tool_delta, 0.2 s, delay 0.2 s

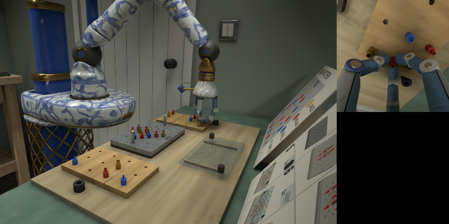R 141 257 793, -1 100 0, 49 0 87, 12, tips 0 -14 146, 12 7 146, -12 7 147. Base. Camera 301, 1 28 96, 100 -3 0

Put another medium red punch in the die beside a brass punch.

R500500491500500500488t500505499i492496497m509494496 B500500500
